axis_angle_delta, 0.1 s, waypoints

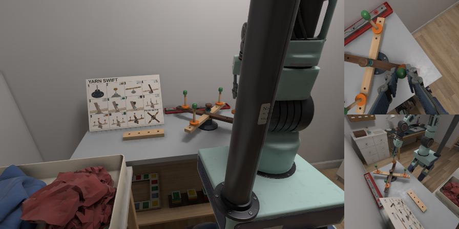R 407 -118 219, 32 -12 -94, -34 -94 0, 22. Base. Camera -299 287 487, 89 -11 -44, -14 -99 -3

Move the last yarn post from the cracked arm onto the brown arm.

position: -0.2 0.1 -0.9; rotation: 0.27 0.96 -0.03 0.3; gripper: 0.0
base: -0.1 0.0 0.0
